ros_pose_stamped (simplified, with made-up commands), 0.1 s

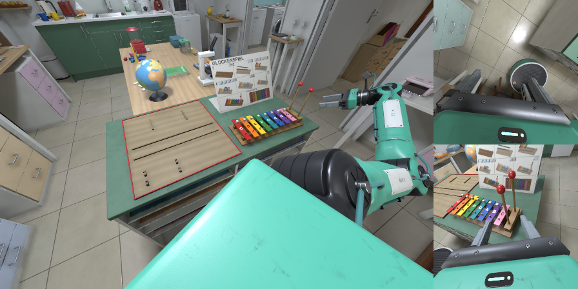R 172 -895 170, 88 11 -47, 12 -99 0, 66. L 442 445 319, 0 0 -100, 0 -100 0, 110. Base. Head -46 48. Camera 106 -58 579, 46 -48 -75, -72 -69 0
right_pose: {position: {x: 0.1717, y: -0.8952, z: 0.1703}, orientation: {x: -0.855, y: -0.053, z: -0.514, w: 0.033}}
right_gripper: {position: 0.0657}
left_pose: {position: {x: 0.4417, y: 0.4451, z: 0.3188}, orientation: {x: -1.000, y: -0.001, z: 0.001, w: 0.000}}
left_gripper: {position: 0.1100}
base: {forward: 0.0000, left: 0.0000, turn_left: 0.000}
head: {pan: -0.808, tilt: 0.840}

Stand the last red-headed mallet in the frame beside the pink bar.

finished: true
